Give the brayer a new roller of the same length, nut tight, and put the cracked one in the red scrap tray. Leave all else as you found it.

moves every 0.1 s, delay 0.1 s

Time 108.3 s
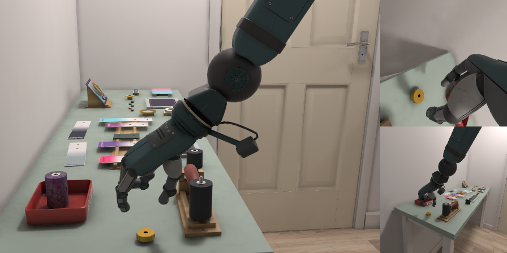C515 R484571400484593534410500457030t515516624i515578625m507543574e570451397

R501500500500500500500
R500500500
R500501500t500504500i500495500
R500508500i500496500
R500516500t500504500i500496500
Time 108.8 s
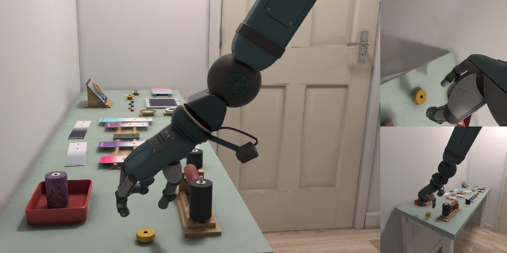C515 R484572400484593534410500457029t515516624i515577625m507543574e569451397

R500521500t500505499i500495499
R500521500t500501500i500499500
R500517500t500504499i500495499
R500512500t500499501i500502501
R500506500
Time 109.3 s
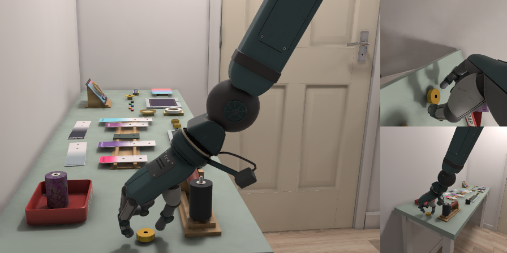C515 R484582400484593534410500457021t515521624i515572625m507543574e564458397

R500502500
Rt500499500
hold
Rt500506500i500495500
Rt500505500i500494500
Rt500505500
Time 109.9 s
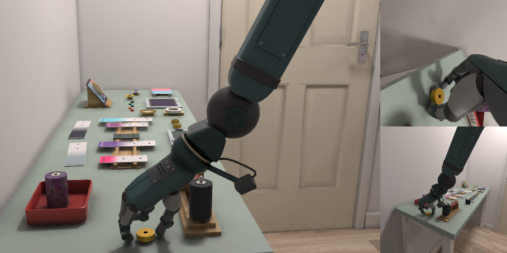C515 R484584400484593534410500457021t515521624i515572626m507543574e564459397

Rt500505500i500493500
Rt500505500i500493500
R501501500t500505500i500493500
Rt500501500i500496499
Rt500505499i501492498
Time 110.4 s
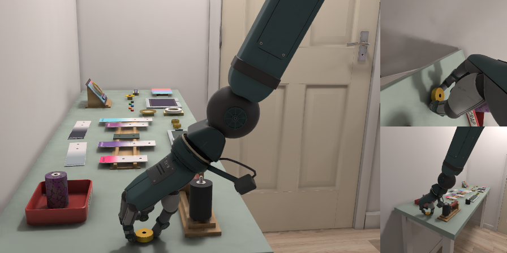C515 R484584400484593534410500457012t515528625i515566627m507543574e564459397

Rt501510497i502487496m500500497
Rt502514496i503485495
Rm500500497
R500496500t501515496i502485496m500500497
R500490500t501514496m500500497
